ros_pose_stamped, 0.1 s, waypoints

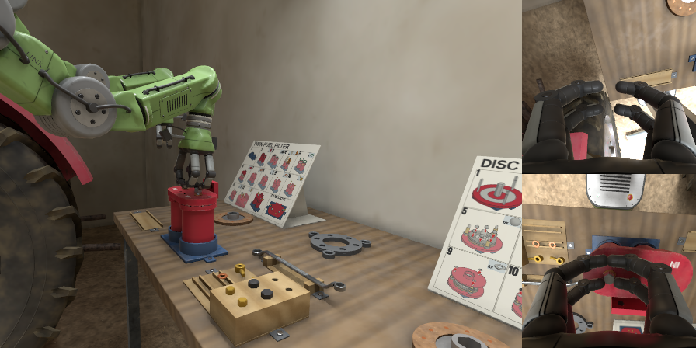R 459 -17 963, -13 -2 -99, -9 100 0, 0, tips 19 -8 130, 18 5 130, -18 14 131, -18 -14 131. L 529 458 1032, 0 0 -100, -24 -97 0, 15, tips 19 15 131, 18 -16 131, -18 -15 131, -18 16 131. Base. Camera 195 -734 1109, 54 83 -14, 84 -54 2
right_pose: {position: {x: 0.4593, y: -0.0168, z: 0.9632}, orientation: {x: 0.044, y: -0.997, z: 0.005, w: 0.067}}
right_gripper: {position: 0.0000}
right_thumb: {thumb_x: 0.0189, thumb_y: -0.0076, thumb_z: 0.1305}
right_index: {index_x: 0.0184, index_y: 0.0050, index_z: 0.1304}
right_middle: {middle_x: -0.0184, middle_y: 0.0137, middle_z: 0.1306}
right_ring: {ring_x: -0.0184, ring_y: -0.0139, ring_z: 0.1307}
left_pose: {position: {x: 0.5287, y: 0.4583, z: 1.0320}, orientation: {x: 0.993, y: -0.119, z: -0.002, w: 0.002}}
left_gripper: {position: 0.0150}
left_thumb: {thumb_x: 0.0187, thumb_y: 0.0155, thumb_z: 0.1307}
left_index: {index_x: 0.0184, index_y: -0.0155, index_z: 0.1310}
left_middle: {middle_x: -0.0184, middle_y: -0.0154, middle_z: 0.1306}
left_ring: {ring_x: -0.0184, ring_y: 0.0157, ring_z: 0.1308}
base: {forward: 0.0000, left: 0.0000, turn_left: 0.000}

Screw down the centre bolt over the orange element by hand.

right_pose: {position: {x: 0.4612, y: -0.0075, z: 0.9623}, orientation: {x: -0.224, y: -0.972, z: -0.017, w: 0.068}}
right_gripper: {position: 0.0003}
right_thumb: {thumb_x: 0.0188, thumb_y: -0.0073, thumb_z: 0.1296}
right_index: {index_x: 0.0184, index_y: 0.0031, index_z: 0.1289}
right_middle: {middle_x: -0.0184, middle_y: 0.0107, middle_z: 0.1291}
right_ring: {ring_x: -0.0184, ring_y: -0.0107, ring_z: 0.1288}
left_pose: {position: {x: 0.5293, y: 0.4575, z: 1.0316}, orientation: {x: 0.993, y: -0.119, z: -0.002, w: 0.002}}
left_gripper: {position: 0.0151}
left_thumb: {thumb_x: 0.0187, thumb_y: 0.0159, thumb_z: 0.1307}
left_index: {index_x: 0.0184, index_y: -0.0156, index_z: 0.1309}
left_middle: {middle_x: -0.0184, middle_y: -0.0147, middle_z: 0.1306}
left_ring: {ring_x: -0.0184, ring_y: 0.0148, ring_z: 0.1308}
base: {forward: 0.0002, left: 0.0004, turn_left: 0.000}
